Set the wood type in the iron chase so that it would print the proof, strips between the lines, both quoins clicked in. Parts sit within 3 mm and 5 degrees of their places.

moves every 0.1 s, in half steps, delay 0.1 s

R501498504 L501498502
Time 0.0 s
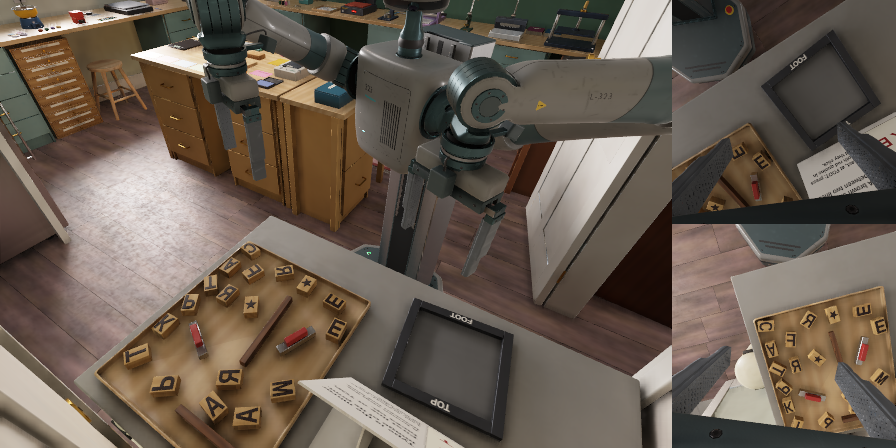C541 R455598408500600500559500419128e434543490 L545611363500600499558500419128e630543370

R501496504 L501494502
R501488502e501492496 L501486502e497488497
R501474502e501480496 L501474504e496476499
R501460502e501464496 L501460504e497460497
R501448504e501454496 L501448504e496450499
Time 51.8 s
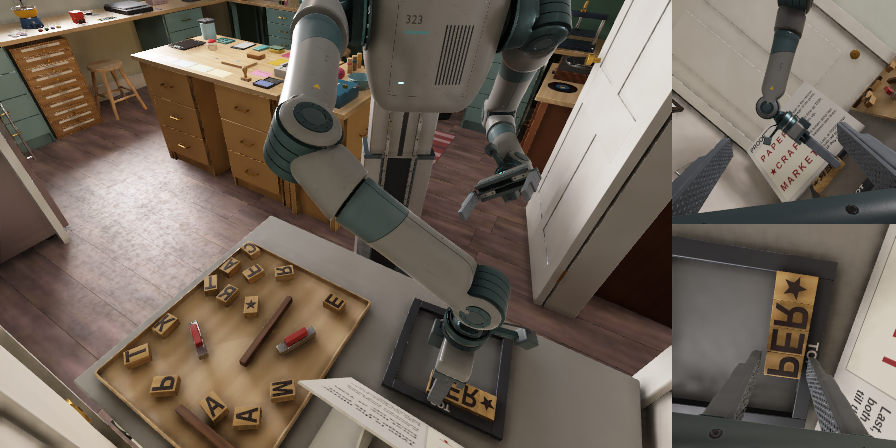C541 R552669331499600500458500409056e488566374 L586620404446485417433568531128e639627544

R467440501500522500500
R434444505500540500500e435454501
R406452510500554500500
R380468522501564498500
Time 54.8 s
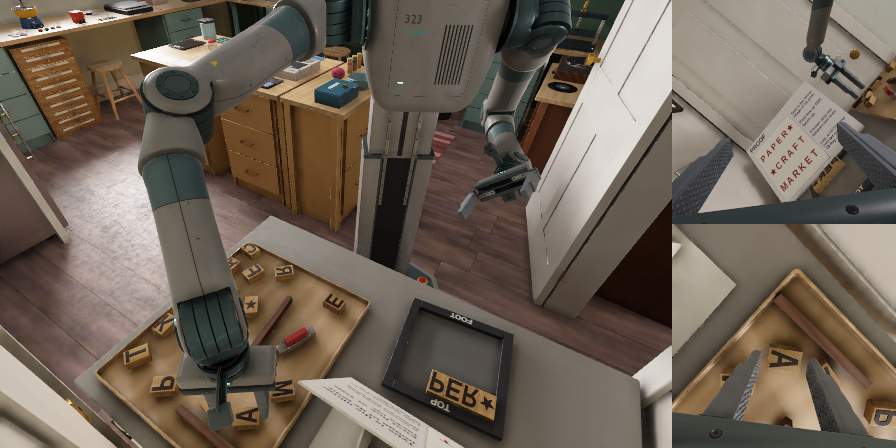C541 R465664314500600499400500493056e440561388 L586620405446485417433568531128e639627544

hold
hold
R501498502500500500495
hold
hold
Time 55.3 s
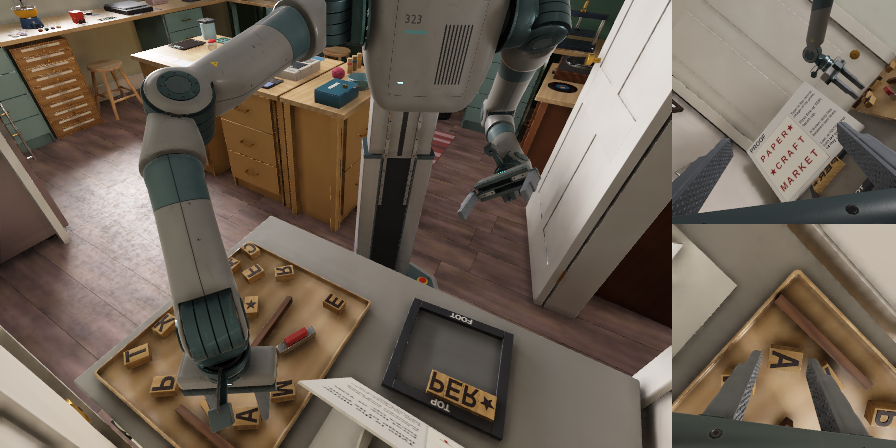C541 R465664314500600499400500493056e440561388 L586620405446485417433568531128e639627544

hold
R499500502500502500500
R499508504500504500500
R497520505
R499534504
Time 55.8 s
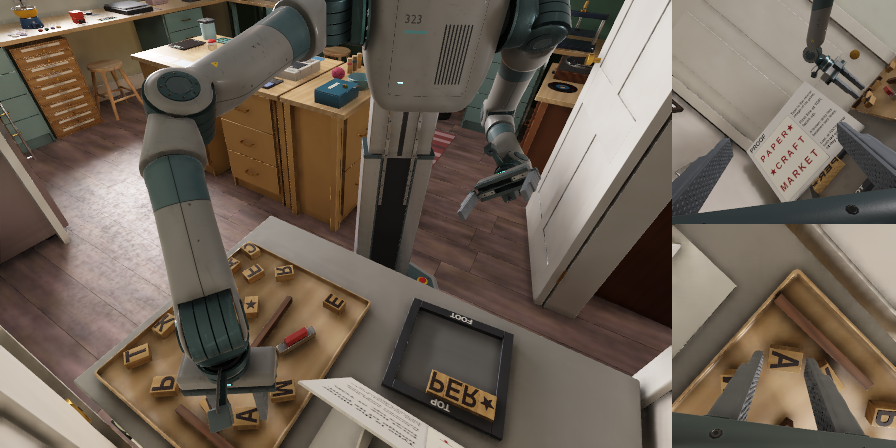C541 R465664314500600500400500494051e440562388 L586620405446485417433568531128e639627544

R499534504
R501524502
hold
hold
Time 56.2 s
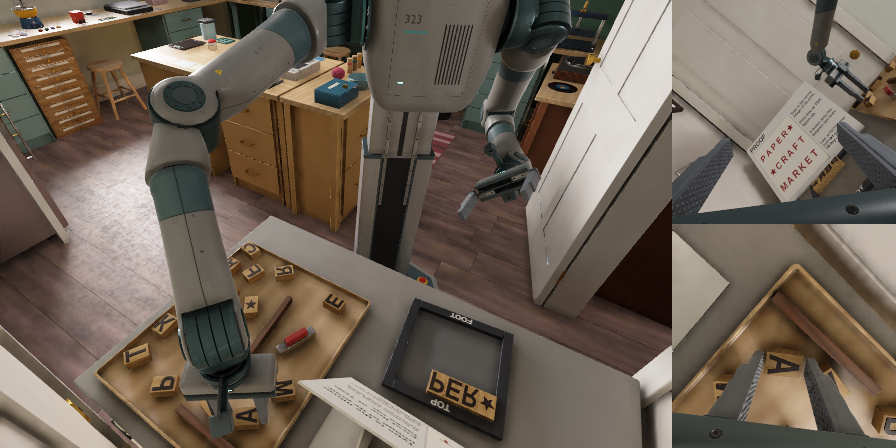C541 R464670314500600500400500495051e442565388 L586620404446485417433568531128e639627544

hold
R500496500500500500486
hold
hold
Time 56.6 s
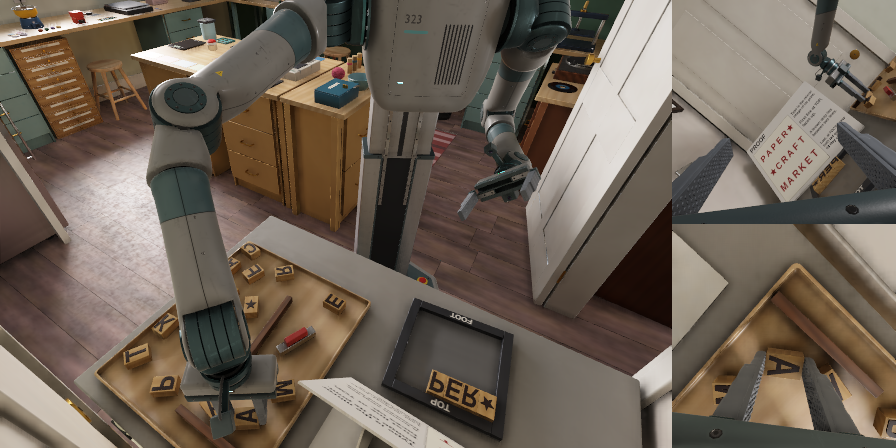C541 R464670314500600500400500495044e442565388 L586620405446485417433568531128e639627544

R501498502
R501494502
R501480502
R502462507500500500490e489470501
R508444531500496500500
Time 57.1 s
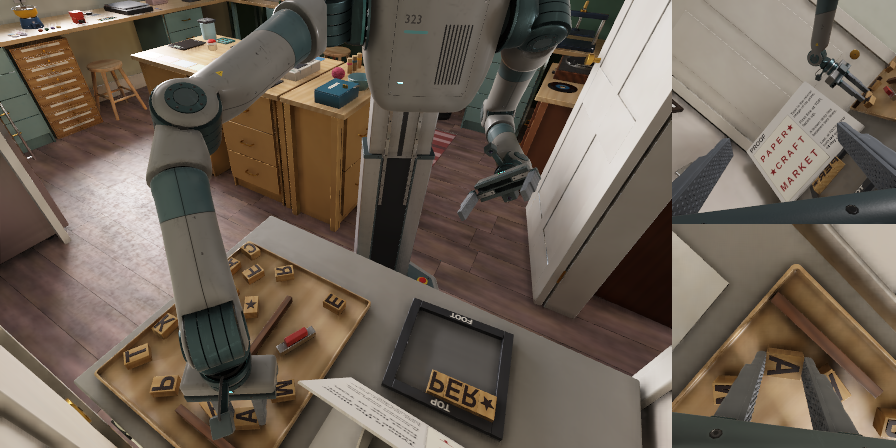C541 R464669314500600500400500495044e442565388 L586620404446485417433568531128e639627544

R519436561502490501500
R535438601502480501500
R553448628502470501500
R570464633502462501500
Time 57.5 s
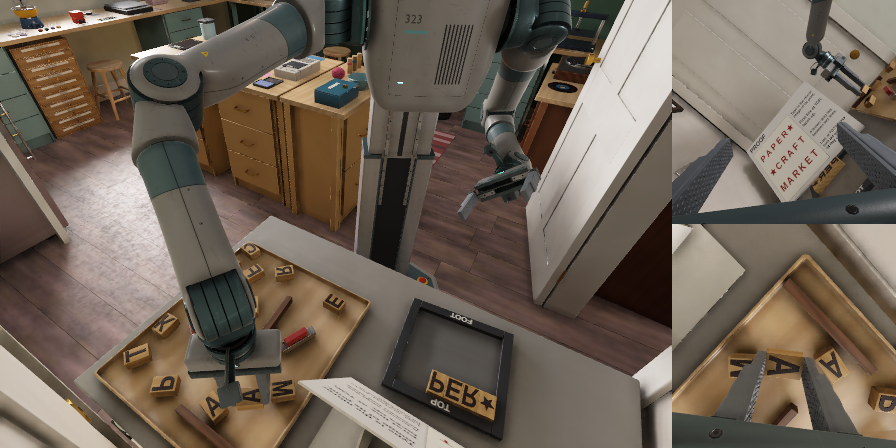C541 R467661322499600500401499490044e434556391 L586620404446485417433568531128e639627544

R586478620502458499500
R600490591502456499500
R610494562502456499500e527492478
R619498534502456499500e557496455
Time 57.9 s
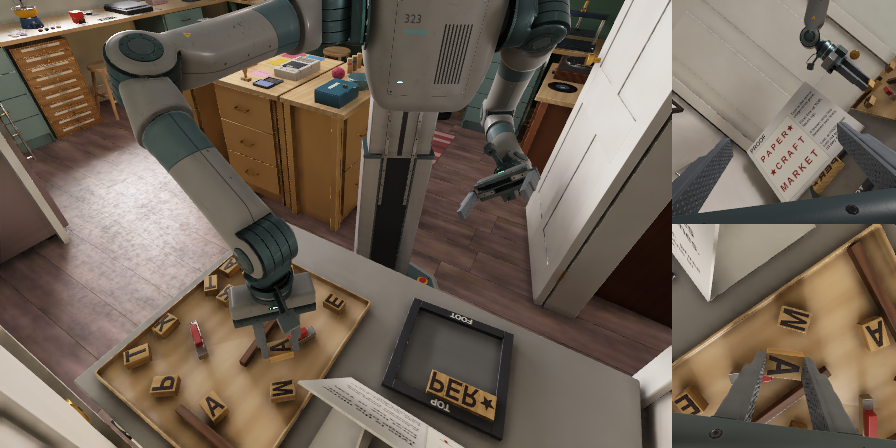C541 R479656341499600499405499468044e427551396 L586620405446485417433568531128e639627544

R624498510502456501500
R628498493502456501500
R630498477500456500500
R633502467501456498500
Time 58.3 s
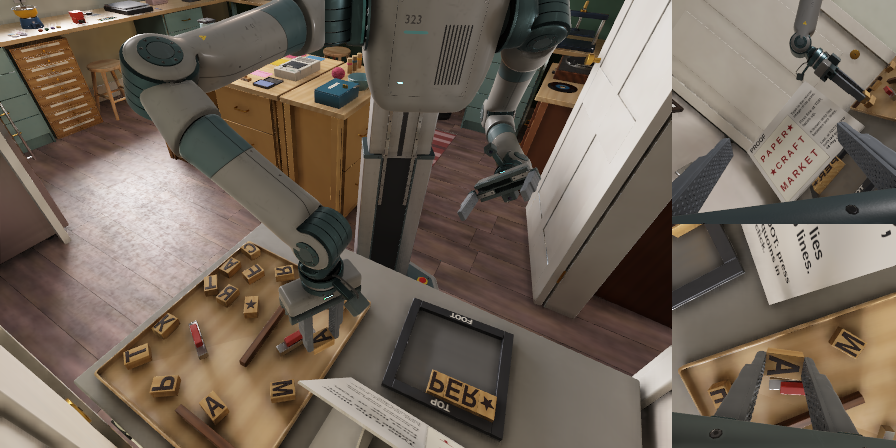C541 R498656344499600500416500446044e437550389 L586620404446485417433568531128e639628544

R635506461499456498500
R635512459498456499500
R634518463498456499500
R629522474498456499500e624526463
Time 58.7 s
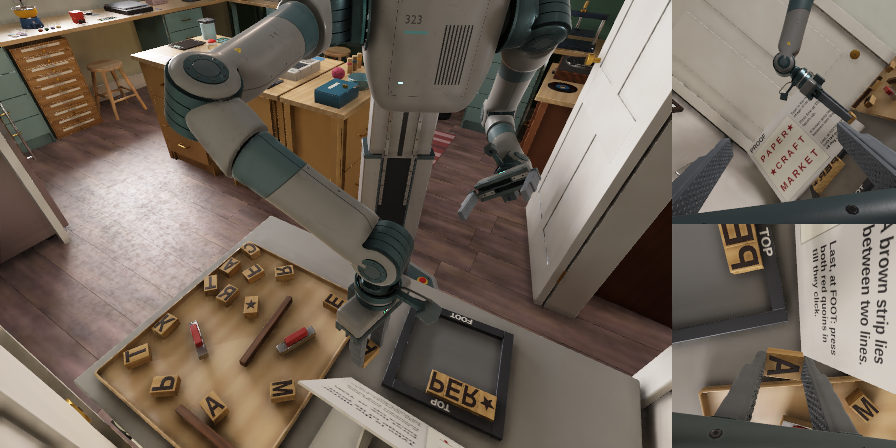C541 R520657338500600501432500427044e455554380 L586620404446485417433568531128e639627544

R620524484498458499500
R595520494498466499500
R570516502498474499500
R540508505
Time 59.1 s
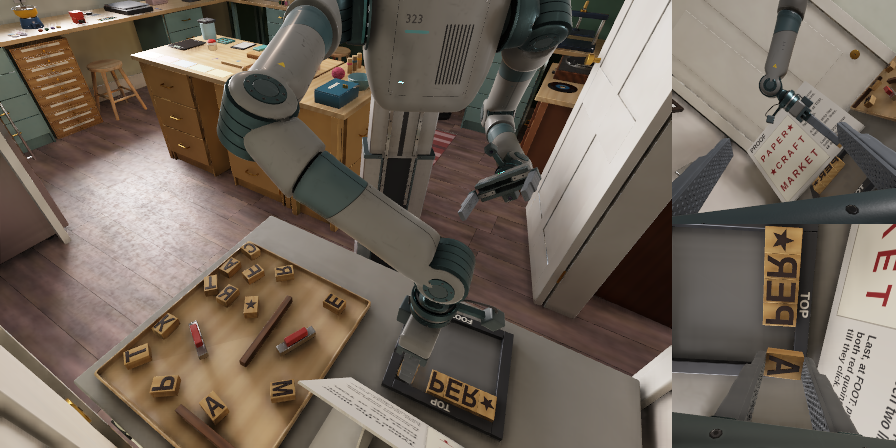C541 R540661335499600501451500413044e474558375 L586620404446485417433568531128e638627544

hold
hold
hold
hold
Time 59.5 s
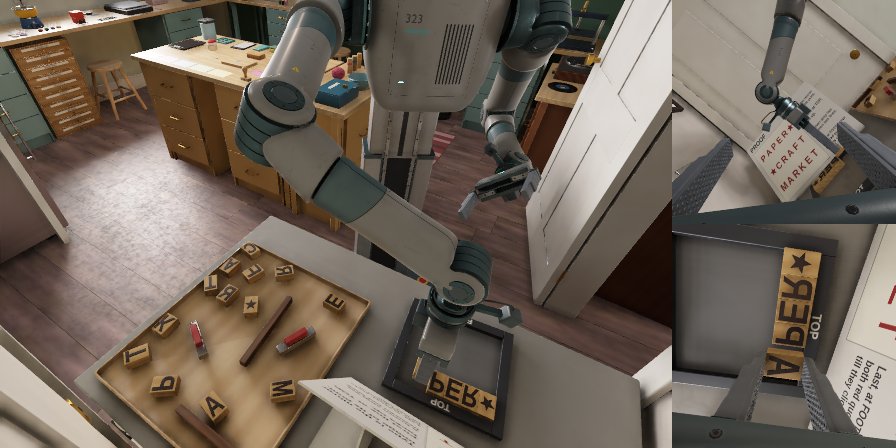C541 R545662335500600500457500410044e479559374 L586620405446485417433568531128e638627544

hold
hold
R497498503
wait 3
R498516501500498500500
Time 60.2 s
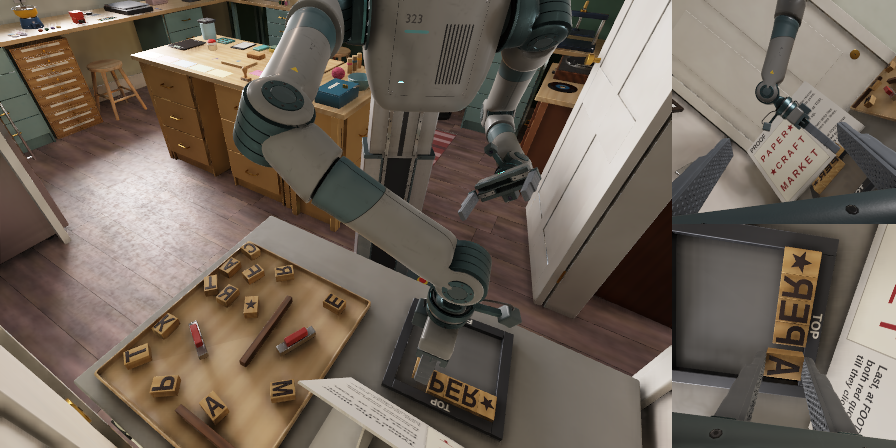C541 R545662335500600500457500410044e478559374 L586620405446485417433568531128e638627544

R498534501
R498542501
R500536500
R501524496
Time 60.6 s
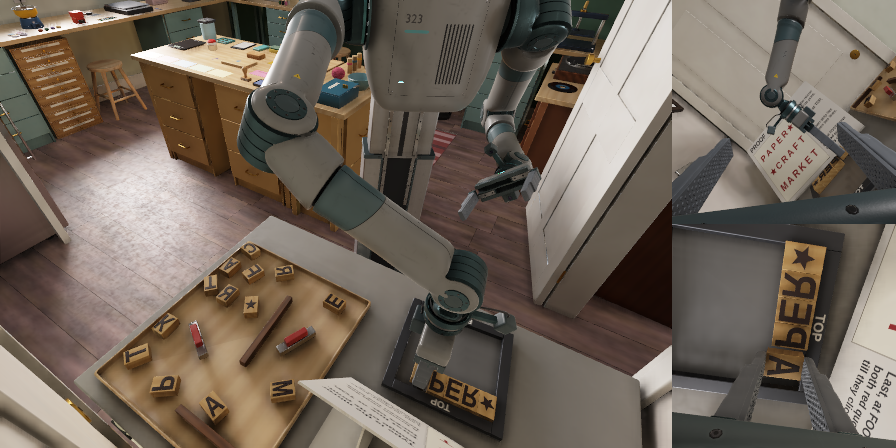C541 R545668335500600500458500409044e479562374 L586620404446485417433568531128e639627544

R504514493
R504506493
hold
hold
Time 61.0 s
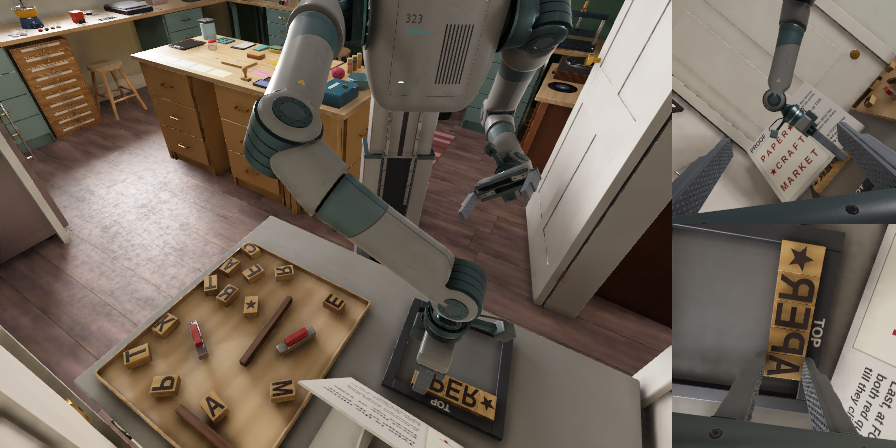C541 R545670334500600500458500409044e481565375 L586620405446485417433568531128e639627544

hold
R499498502501500498512
hold
R497498503
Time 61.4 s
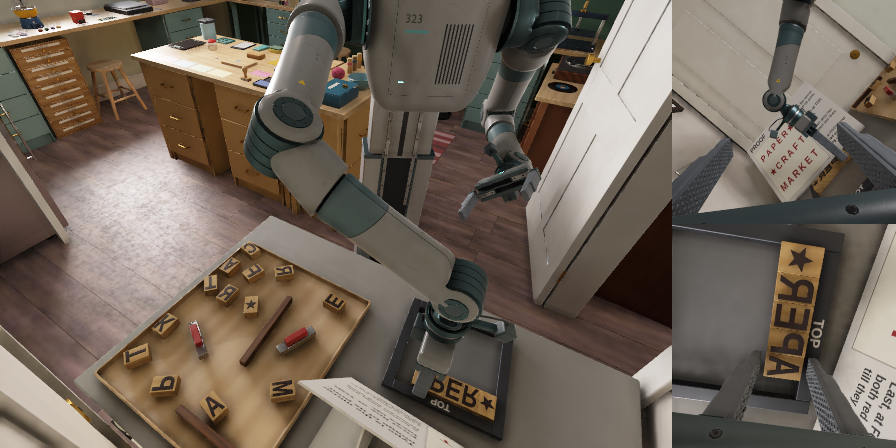C541 R546670334500600500458500409056e481565375 L586620405446485417433568531128e639627544

R497494503
R497480503
R496462501499498502500
R483448502499488502500
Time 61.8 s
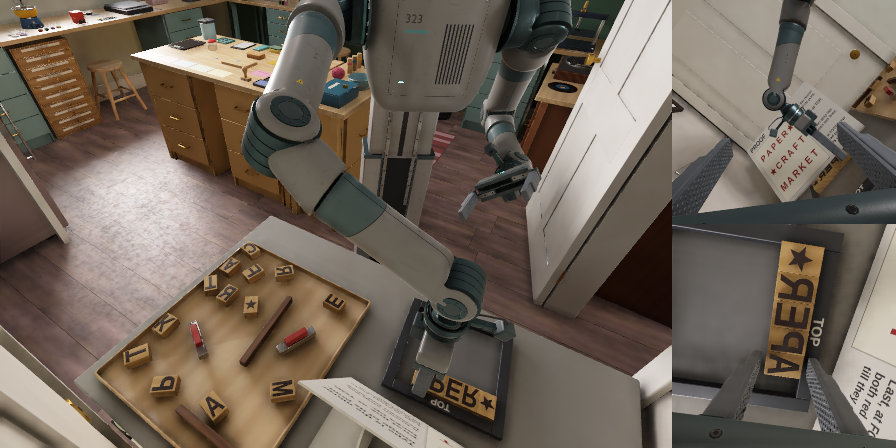C541 R545669334500600500458500409056e480565375 L586620404446485417433568531128e638627544

R464442505499476502500
R428444508499454502500
R395452513501436502500
R369466525501422502500
